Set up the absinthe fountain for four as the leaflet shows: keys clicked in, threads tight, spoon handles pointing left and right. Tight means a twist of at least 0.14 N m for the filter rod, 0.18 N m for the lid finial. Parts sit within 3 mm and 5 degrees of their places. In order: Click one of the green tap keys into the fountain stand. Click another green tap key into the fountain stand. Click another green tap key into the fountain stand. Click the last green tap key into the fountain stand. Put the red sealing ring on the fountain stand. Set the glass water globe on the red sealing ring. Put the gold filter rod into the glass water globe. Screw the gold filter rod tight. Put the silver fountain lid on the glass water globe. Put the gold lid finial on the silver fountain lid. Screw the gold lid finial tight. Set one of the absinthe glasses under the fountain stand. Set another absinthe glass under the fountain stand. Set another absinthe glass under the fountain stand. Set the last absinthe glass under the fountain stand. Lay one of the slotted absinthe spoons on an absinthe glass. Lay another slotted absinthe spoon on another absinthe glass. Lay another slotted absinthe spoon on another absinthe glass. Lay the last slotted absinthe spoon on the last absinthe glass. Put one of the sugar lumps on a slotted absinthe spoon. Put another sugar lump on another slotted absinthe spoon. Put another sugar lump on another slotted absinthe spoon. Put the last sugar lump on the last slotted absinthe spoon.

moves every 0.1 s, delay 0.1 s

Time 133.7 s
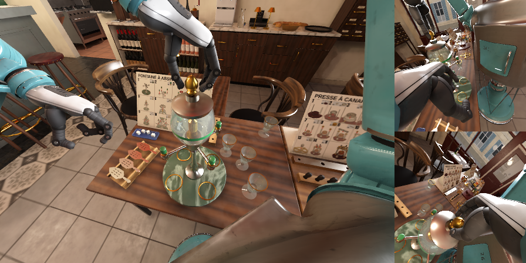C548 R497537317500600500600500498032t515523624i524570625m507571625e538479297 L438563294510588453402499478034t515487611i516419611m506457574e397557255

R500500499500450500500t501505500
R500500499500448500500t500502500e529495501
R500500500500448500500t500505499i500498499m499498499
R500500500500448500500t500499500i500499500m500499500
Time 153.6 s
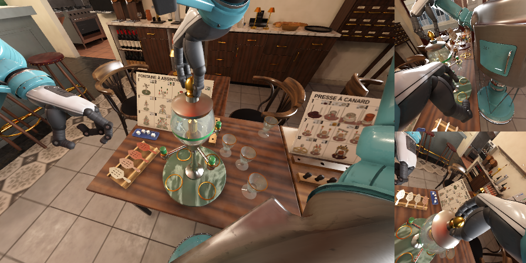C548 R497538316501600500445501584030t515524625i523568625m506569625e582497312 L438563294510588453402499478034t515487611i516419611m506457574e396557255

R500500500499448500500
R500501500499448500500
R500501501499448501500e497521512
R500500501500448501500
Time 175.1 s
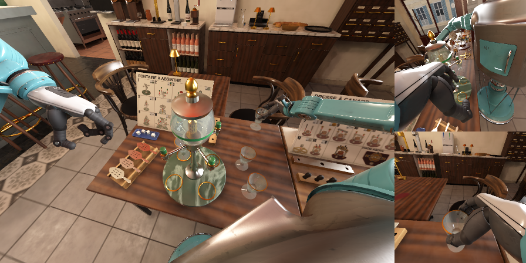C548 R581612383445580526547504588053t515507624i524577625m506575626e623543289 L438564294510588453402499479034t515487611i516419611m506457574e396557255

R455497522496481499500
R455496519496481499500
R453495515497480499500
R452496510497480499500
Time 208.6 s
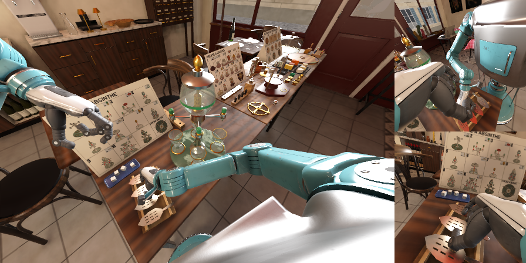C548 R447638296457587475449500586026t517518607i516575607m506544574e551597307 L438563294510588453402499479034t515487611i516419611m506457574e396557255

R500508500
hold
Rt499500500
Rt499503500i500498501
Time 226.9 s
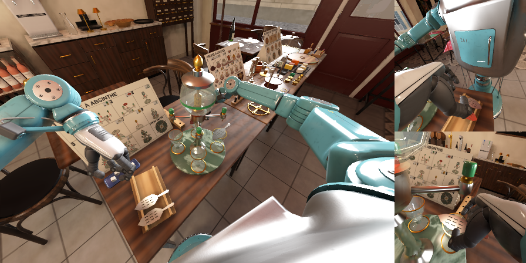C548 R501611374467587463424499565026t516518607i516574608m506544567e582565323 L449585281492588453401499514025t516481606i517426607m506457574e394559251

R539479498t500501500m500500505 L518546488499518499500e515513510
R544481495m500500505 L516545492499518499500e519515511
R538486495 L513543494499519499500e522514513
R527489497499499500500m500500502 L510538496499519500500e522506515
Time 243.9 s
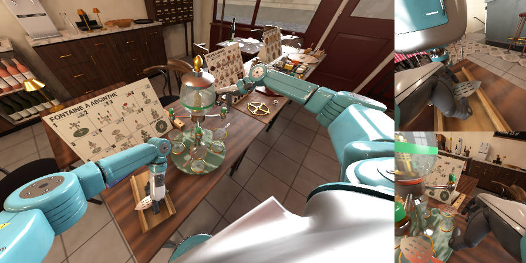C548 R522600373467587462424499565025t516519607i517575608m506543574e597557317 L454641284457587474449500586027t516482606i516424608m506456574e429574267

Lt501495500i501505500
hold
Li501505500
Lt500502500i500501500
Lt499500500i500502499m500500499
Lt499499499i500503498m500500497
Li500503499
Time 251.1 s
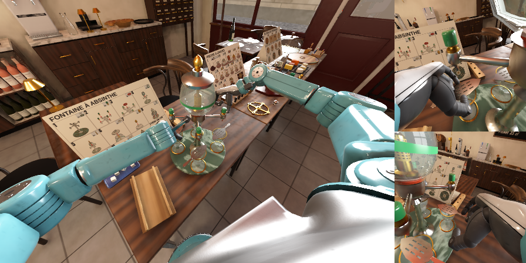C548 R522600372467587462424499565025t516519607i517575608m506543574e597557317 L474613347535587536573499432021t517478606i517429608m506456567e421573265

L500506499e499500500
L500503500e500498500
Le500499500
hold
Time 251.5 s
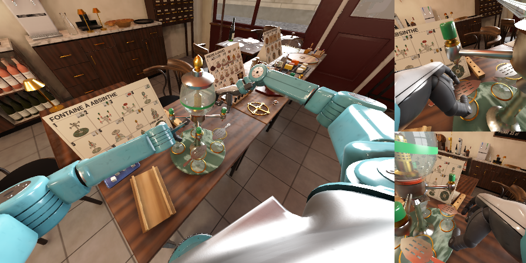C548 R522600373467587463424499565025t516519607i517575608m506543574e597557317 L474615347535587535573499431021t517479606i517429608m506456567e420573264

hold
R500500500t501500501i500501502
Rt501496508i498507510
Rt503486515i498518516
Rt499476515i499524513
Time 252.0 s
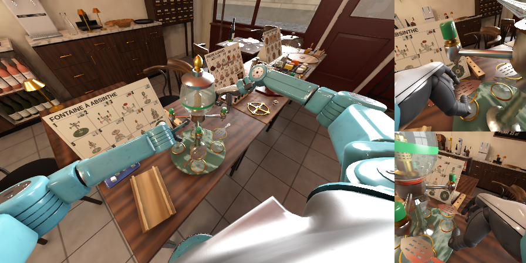C548 R522600372467587462424499565027t517518609i516577612m506543574e597557317 L474615347535587535573499431021t517479606i517429608m506456567e420573264

Rt499474508i501518506
Rt500482502
Rt499492499i501505499
Ri500503499
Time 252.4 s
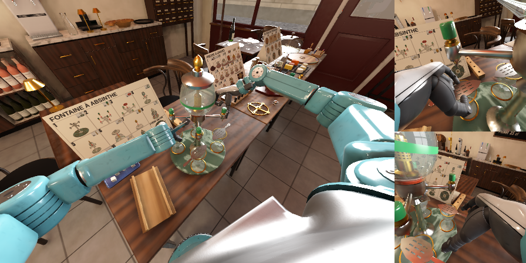C548 R522600372467587462424499565068t517490624i515602625m506543574e597557317 L474615347535587535573499431021t517479606i517429608m506456567e420573264

hold
Rt499500500
Li500502500
L500501500500501500500t500501500i500501500
R506500497501498500500t500505501i500495501 Li500499500
R516500493501494500500t500511501i500489501 Lt500502500i500498500
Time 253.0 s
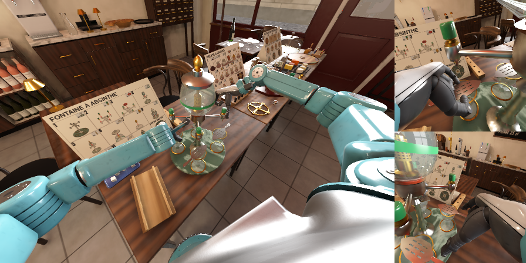C548 R522600372467587462424499565072t515488623i515605624m506543574e597557317 L474615347535587535572499431021t517479606i517429608m506456567e420573264

R528501487502489499500t500511501i500488501 L501501500t500502500i500497500
R537503481503485499500t500512500i500488500
R540503476504482499500t500512500i500487500 L500497500
R537504474504481499500t500512500i500487500 L498491499500499499500i499498501
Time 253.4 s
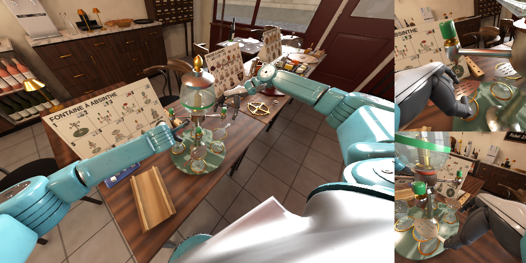C548 R531601368472588461417498556055t515499624i515593625m506543574e603556313 L475615347535587535572499430024t517481606i517427607m506456567e420573264

R531505472505481498500t500513500i500487500 L493480497i499498500m500500502
R525507471505481498500t500511500i500488500 L486470494i500499500m500500504
R517509469506481499500t500510500i500488500 L477464492t499500500m500500505e476481496
R510511467507482499500t500509500i500495500 L469463492i500501500m500500504e471479493
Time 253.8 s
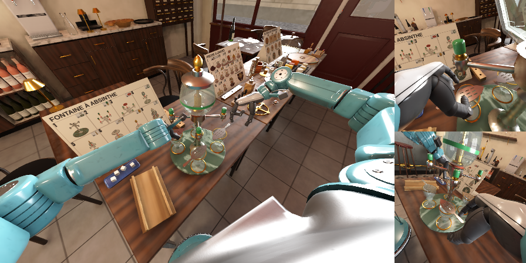C548 R548603355486592463404496528029t515515624i515575625m506543574e610552307 L472607345536586536573499431026t517481606i516425608m506456569e416570264

R502513465508483499500t500505500 L466461493m500500503e471479491
R495514463508483500500t501506499i501491498m500500499 L467461493e474480490
R488516461509483500500t500501500i500498500m500500501 L471465494e479482491
R482518460510484500500t500503500i500498500m500500501 L479474495m500500501e485486493
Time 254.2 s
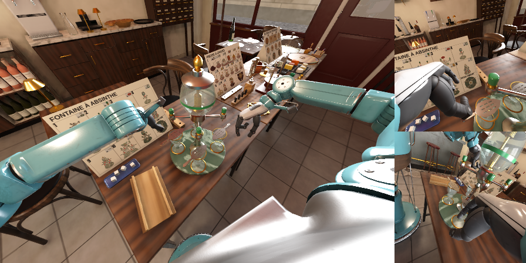C548 R550609341495596471400495501017t515524624i516568625m506543574e615548301 L458590342536586536573499431025t516481606i516426608m506456573e404561260

R476520459510484501500t501515497i501489497m500500499 L487485497
R470520459511485502500t499501500i499501500m499500500 L494493499
R465520460511486503500t499498501i499504501
R462519463511487503500m500500501
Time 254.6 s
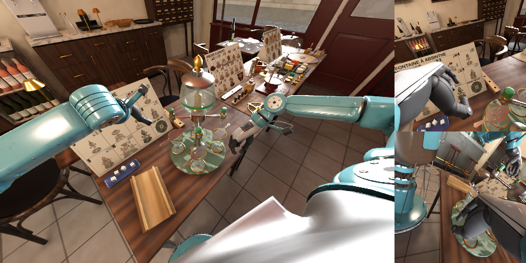C548 R540617324499599486403496477004t516533623i516560623m506543573e617547300 L452583340536586536572498431025t516481606i516426608m506456574e400557258

R459518466511488503500
R457517468510490504500t500499500e481527515
R454514471510491504500
R452512475510492505500
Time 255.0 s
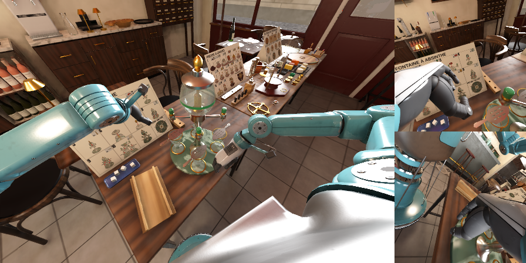C548 R523625309496600502409497460014t515527625i515567625m506543574e611557304 L452583340536586536573498431025t516481606i516426608m506456574e400557258

R451512478510493505500
R449511481510494505500
R447508485510496505500
R447506488510497505500
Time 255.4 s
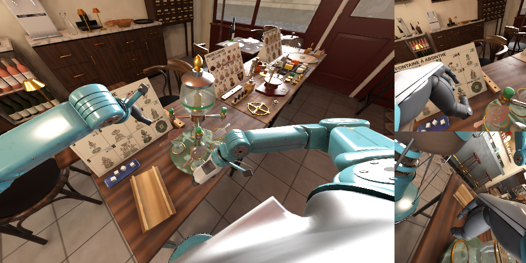C548 R501630300488598515414498450014t515526625i515567625m506543574e597573310 L452583340535586536573499431025t516481606i516426608m506456574e400557258

R446505491509497505500
R445504495509498505500
R445501499509499505500
R445500501508500505500
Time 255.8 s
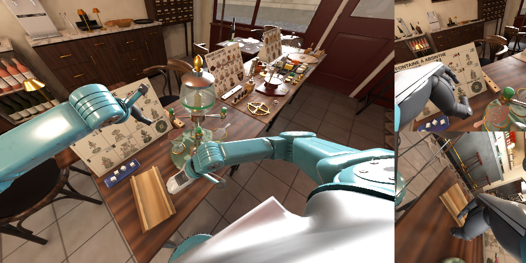C548 R481632296482595526416498446014t515526625i515567625m506543574e576588312 L452583340535586536573499431025t516481606i516426608m506456574e400557258

R446499503508501505500
R446499504508501505500
R445499506508501504500
R445498508508501504500
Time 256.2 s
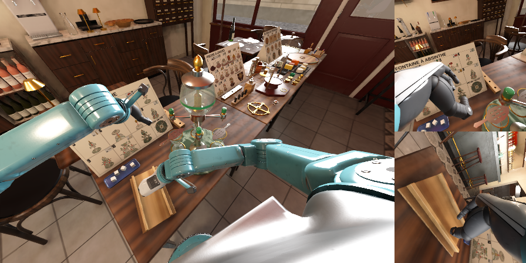C548 R454632297475589538416499446014t515526625i515567625m506543574e554595310 L452583340535586536573499431025t516481606i516426608m506456574e400557258

R446498509508502505500
R446498511508502505500
R447500512507502504500
R447502513507502504500
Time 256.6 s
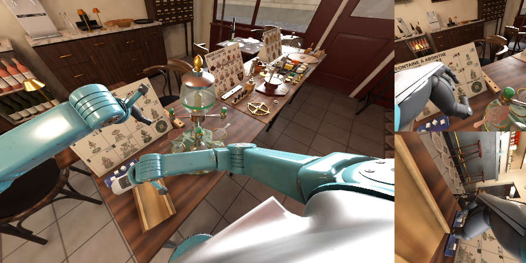C548 R430631301471582548414500449014t515526625i515567625m506543574e534595305 L452583340535586536573499431025t516481606i516426608m506456574e400557258

R455506511507502504500e462486491
R469510509507500504500e473485496
R483510507e486490499
Re495496500
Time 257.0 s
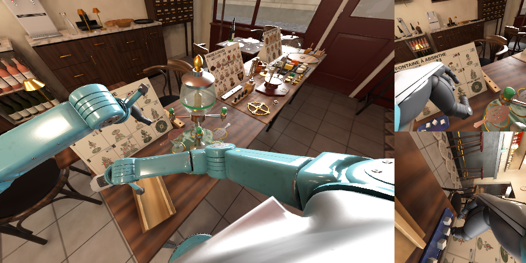C548 R411633305468576557413501450014t515526625i515567625m506543574e517589301 L452583340536586536573499431025t516481606i516426608m506456574e400557258

R500502502501500501500
hold
R500501501500500500500
R500500501
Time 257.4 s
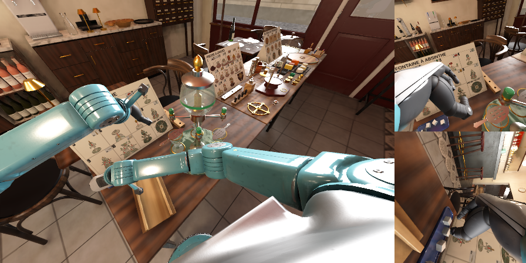C548 R409634306467574558413500450014t515526625i515567625m506543574e516588301 L452583340536586536572499431025t516481606i516426608m506456574e400557258

hold
R501503500
R501509499500499500500e501500501
R501513498e500499501
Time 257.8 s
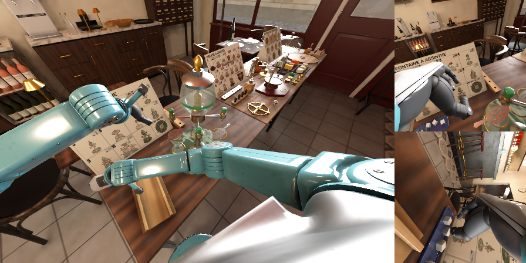C548 R409635306467574558413500450014t515526625i515567625m506543574e516588301 L452583340536586536572499431025t516481606i516426608m506456574e400557258

R501513500e499499500
R500510500e499499499
hold
hold
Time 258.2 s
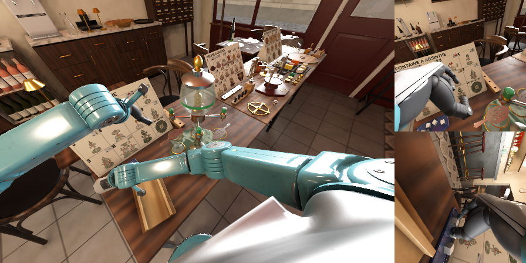C548 R410640306466574558414500449014t515526625i515567625m506543574e516588301 L452583340536586536573499431025t516481606i516426608m506456574e400557258

hold
Rt500506500i500495500
hold
Rt500506500i500495500
Rt500505500i500495500
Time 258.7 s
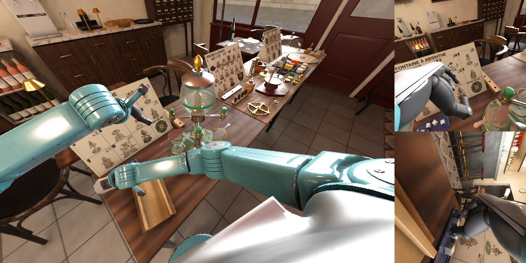C548 R410640306466574558414500449008t515530625i515564626m506543574e515588301 L452583340536586536573499431025t516481606i516426608m506456574e400557258

Rt500505500i500495500
Rt500501499i500498499
Rt501505498i501495498m500500499
Rt501507498i501493498m500500497
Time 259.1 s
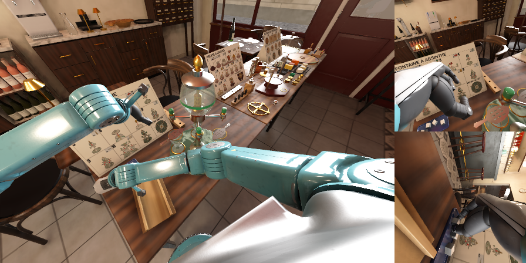C548 R410640306466574558414500449004t515533625i515561626m506543574e515588301 L452583340536586536573499431025t516481606i516426608m506456574e400557258

Rt501507498
Rm500500497
Ri501494498m500500497
Rm500500497
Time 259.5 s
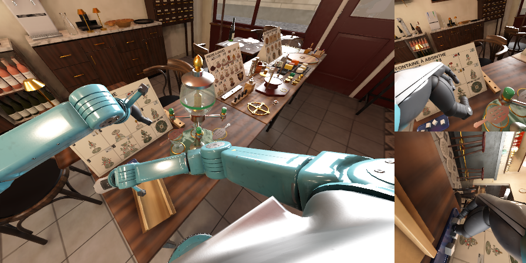C548 R410640306466574558414500449003t515533624i515560626m506544571e515588301 L452583340536586536573499431025t516481606i516426608m506456574e400557258

hold
R500494500m500500497
R501484499e501489512
R510478493500502499500e507490515
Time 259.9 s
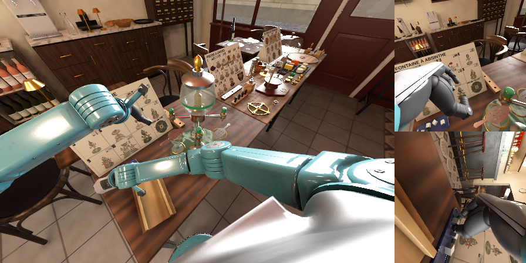C548 R410639306466574558414500449004t515533624i516560625m506544568e516588301 L452583340536586536573499431025t516481606i516426608m506456574e400557258

R526481482501505497500m500500497e517502511
R539485474502507496500e523511506
R546489472501507496500
R548491474500505495500
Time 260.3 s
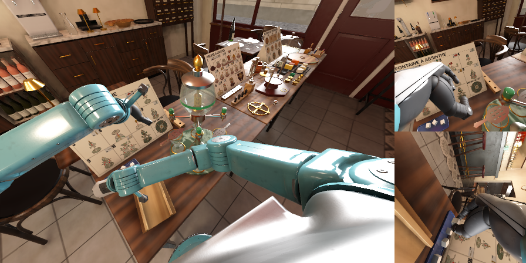C548 R420631299472575560411504454004t515534624i516560625m507544565e521587306 L452583340536586536572498431025t516481606i516426608m506456574e400557258

R550492476499502494500
R551490480497498494500
R553486485494494495500
R553484491492490495500e544493518
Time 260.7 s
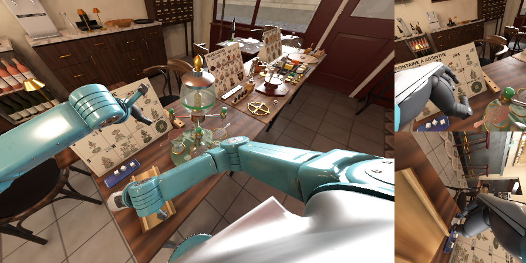C548 R441627289479577560410509456004t515534624i516560625m507544564e534591309 L452583340536586536572499431025t516481606i516426608m506456574e400557258

R551482498491486495500
R549482505490484496500
R547481510490483497500
R547481514490483498500
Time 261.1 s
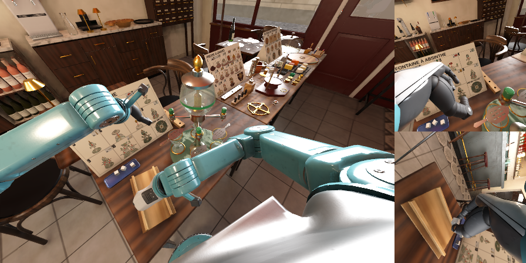C548 R463620287473585545421507439004t515534624i516560625m507544564e554585318 L452583340536586536572499431025t516481606i516426608m506456574e400557258

R548481519491483499500
R549482523493484501500
R549483526494487504500
R548485529496490506500
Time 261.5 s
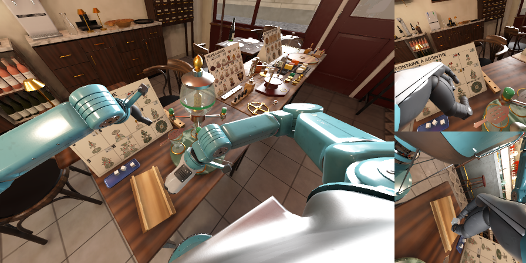C548 R483612294465590527438500421004t515534624i516560625m507544564e580567323 L452583340536586536572499431025t516481606i516426608m506456574e400557258

R547487532498493508500
R546489534500495509500
R546490535502497509500
R544491537503500509500
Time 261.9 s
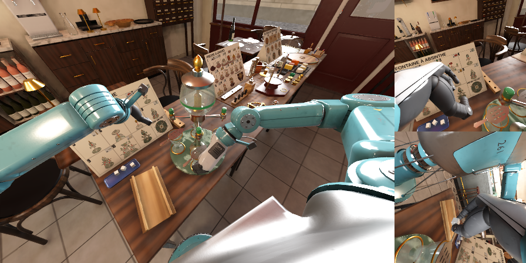C548 R503606306453586519448491415004t515534624i516560625m507544564e605554312 L452583340536586536572499431025t516481606i516426608m506456574e400557258

R541493539504503508500
R538494542506505506500
R534495544508508504500
R526498546509510502500
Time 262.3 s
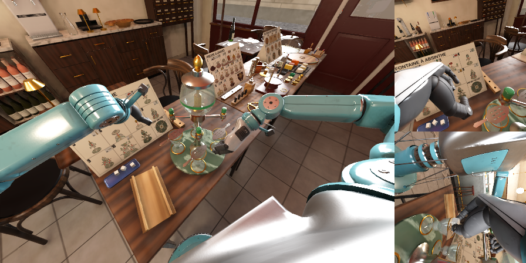C548 R520602323444579526447490416004t515534624i516560625m507544564e617545300 L452583340536586536572499431025t516481606i516426608m506456574e400557258

R516504549508512499500
R506510543506510498500
R496514530504506498500
R493512516502503499500
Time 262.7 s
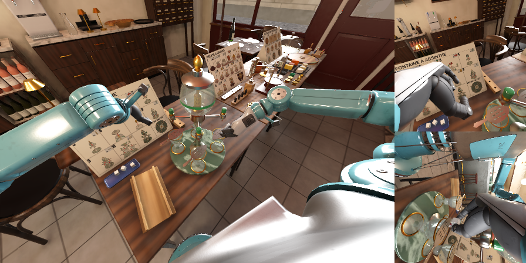C548 R528604343449575542435498424004t515534624i516560625m507544564e617545299 L452583340536586536573499431025t516481606i516426608m506456574e400557258

R496506507
hold
hold
hold
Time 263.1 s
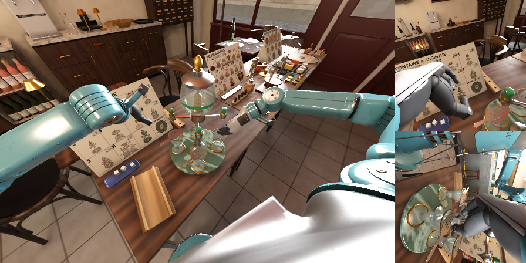C548 R526607348451574545433500426004t515534624i516560625m507544564e615548302 L452583340536586536573499431025t516481606i516426608m506456574e400557258

R499503501501500499500
R498506501
R499506501
R500504501
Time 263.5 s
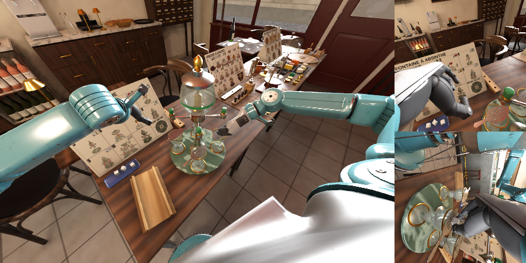C548 R525608348451574546433501426004t515534624i516560625m507544564e614548303 L452583340536586536573499431025t516481606i516426608m506456574e400557258

R500502500
R500501500
hold
hold
Rt501505499i501495499
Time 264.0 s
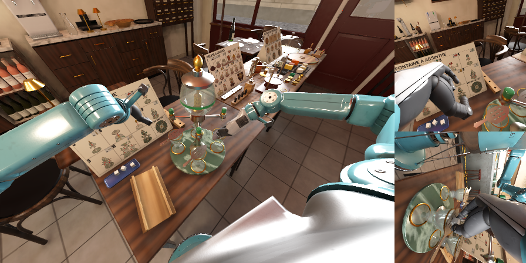C548 R526609349451574546433501426004t515534624i516560625m507544564e614549303 L452583340536586536572499431025t516481606i516426608m506456574e400557258

R500500500500501501500t500502500i500498500
Rt500499500i500501500
Rt500499500
Rt500498500i500502500
R500499500t500498500i500502500
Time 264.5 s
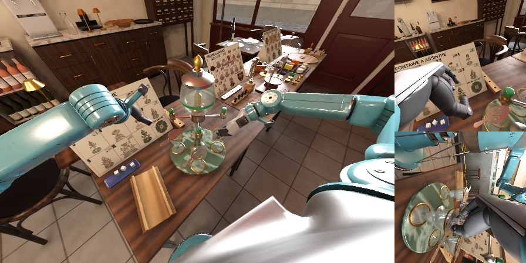C548 R526609349451574546432501426006t515532625i516562626m507544564e614548303 L452583340536586536573499431025t516481606i516426608m506456574e400557258

R502493498500499499500t500496500i499504500
R504485494t500499500i499501500m500500502
R503476484498502498500t500496500i499503500m500500504
R498473472494504496500
